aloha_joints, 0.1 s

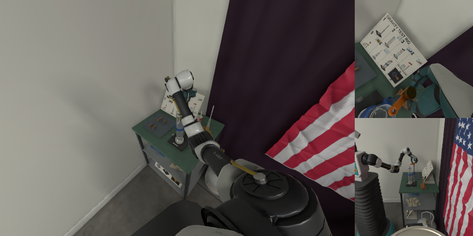R joints 45 20 81 -11 -99 38, 566 -454 365, 0 0 -100, 59 -81 0, 28, tips 10 24 124, 23 67 125, 5 67 124, -10 42 56, -22 42 51. Torso joints 449. Base. Head -33 42. Camera 61 -51 799, 62 -41 -67, -55 -84 0
[0.787, 0.346, 1.405, -0.189, -1.726, 0.672, 0.29, 0.010, 0.024, 0.124, 0.023, 0.067, 0.125, 0.005, 0.067, 0.124, -0.010, 0.042, 0.056, -0.022, 0.042, 0.051, 0.449, 0.000, 0.000, 0.000, -0.582, 0.733]

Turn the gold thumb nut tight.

[0.785, 0.347, 1.406, -0.178, -1.721, 0.660, 0.30, 0.012, 0.023, 0.124, 0.023, 0.068, 0.125, 0.005, 0.068, 0.124, -0.010, 0.041, 0.058, -0.021, 0.041, 0.051, 0.449, 0.000, 0.000, 0.000, -0.581, 0.733]
